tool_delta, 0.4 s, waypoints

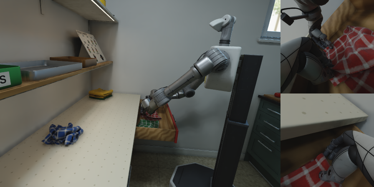R 77 610 1617, -16 98 -9, -50 0 86, 40, tips 14 23 135, 25 79 135, 6 78 136, -11 79 132. L 75 591 1451, -17 93 32, -6 31 -95, 1, tips 17 -39 134, 26 -55 136, 6 -57 136, -11 -52 132. Base. Camera 1313, 2 26 97, 100 -7 0

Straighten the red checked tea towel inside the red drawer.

R500500500500500500487t501508500i500493500m500492500r500492500 L500500500500500500499t501494498i499505498m500503499r500500500 B500500500
